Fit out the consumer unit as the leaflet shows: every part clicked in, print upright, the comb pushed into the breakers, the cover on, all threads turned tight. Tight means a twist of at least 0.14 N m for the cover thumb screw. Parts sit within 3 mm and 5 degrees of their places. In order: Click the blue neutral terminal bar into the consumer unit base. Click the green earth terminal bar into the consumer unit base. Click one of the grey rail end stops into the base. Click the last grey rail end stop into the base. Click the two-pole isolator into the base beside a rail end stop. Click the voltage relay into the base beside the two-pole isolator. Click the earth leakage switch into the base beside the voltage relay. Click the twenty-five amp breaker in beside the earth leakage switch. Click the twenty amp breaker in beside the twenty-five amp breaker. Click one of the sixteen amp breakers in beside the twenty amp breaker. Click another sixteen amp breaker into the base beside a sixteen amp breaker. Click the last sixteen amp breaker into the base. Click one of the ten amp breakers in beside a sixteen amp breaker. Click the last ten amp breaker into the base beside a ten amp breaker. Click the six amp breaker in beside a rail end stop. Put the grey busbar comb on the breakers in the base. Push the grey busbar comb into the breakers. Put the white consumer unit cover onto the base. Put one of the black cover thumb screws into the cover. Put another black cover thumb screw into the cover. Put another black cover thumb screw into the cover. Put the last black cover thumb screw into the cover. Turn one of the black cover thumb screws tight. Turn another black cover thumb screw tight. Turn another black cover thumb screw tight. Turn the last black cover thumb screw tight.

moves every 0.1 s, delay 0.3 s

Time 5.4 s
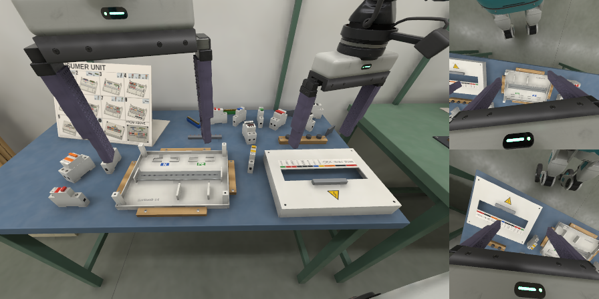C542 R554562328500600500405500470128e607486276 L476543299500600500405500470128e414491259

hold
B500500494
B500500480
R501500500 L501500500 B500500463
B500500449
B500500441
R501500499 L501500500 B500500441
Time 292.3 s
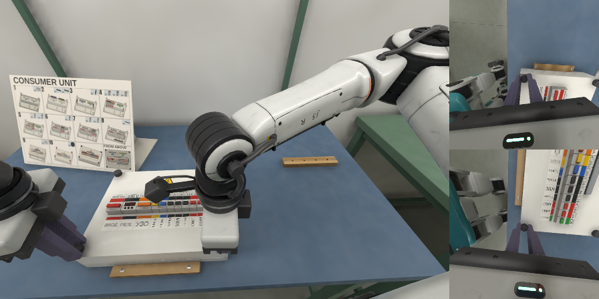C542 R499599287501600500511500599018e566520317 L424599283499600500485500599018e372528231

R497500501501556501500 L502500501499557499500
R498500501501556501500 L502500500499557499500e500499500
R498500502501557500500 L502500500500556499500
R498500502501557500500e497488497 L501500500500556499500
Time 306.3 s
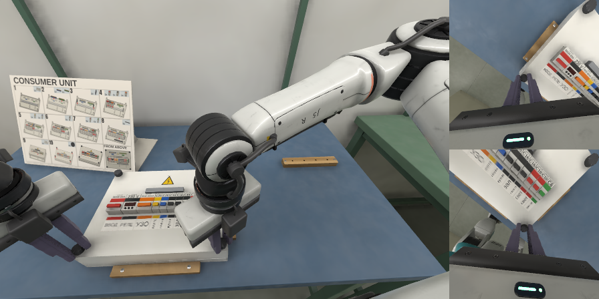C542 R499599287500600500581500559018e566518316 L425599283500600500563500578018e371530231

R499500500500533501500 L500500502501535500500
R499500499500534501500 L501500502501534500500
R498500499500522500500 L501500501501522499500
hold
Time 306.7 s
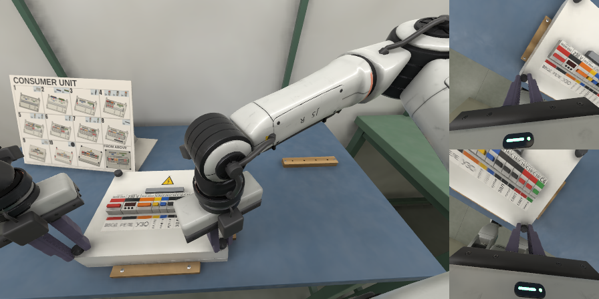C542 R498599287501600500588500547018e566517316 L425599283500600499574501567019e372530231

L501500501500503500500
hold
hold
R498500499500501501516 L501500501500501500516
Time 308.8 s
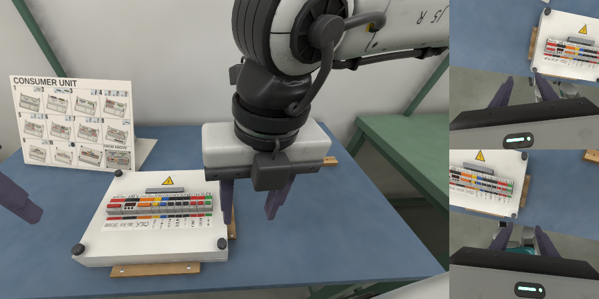C542 R511569287499600501599501511060e583504308 L412569283500600500594500534060e370521224

hold
hold
hold
L500500500
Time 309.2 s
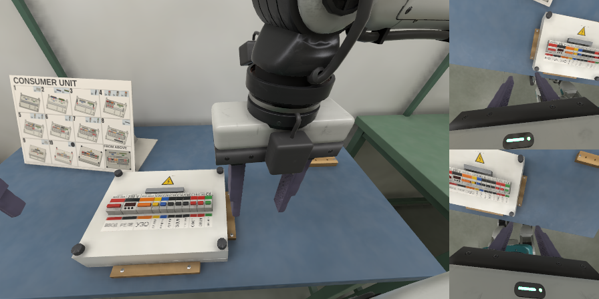C542 R513564287500600500599500511060e586503306 L410564283500600500594500534060e371520223

hold
hold
hold
hold
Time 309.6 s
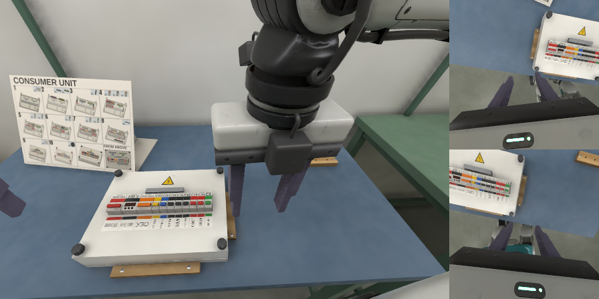C542 R513564287500600500599500511060e586503306 L410564283500600500594500534060e371520223

hold
hold
hold
hold
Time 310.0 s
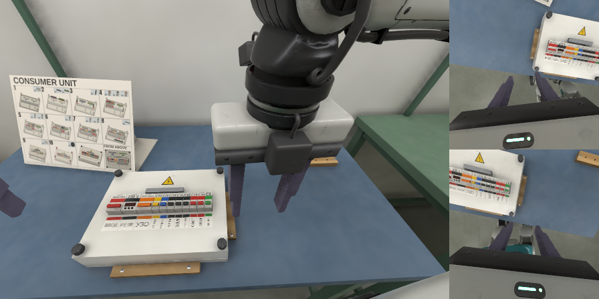C542 R513565287500600500599500511060e586503306 L410564283500600500594500534060e371520223

done
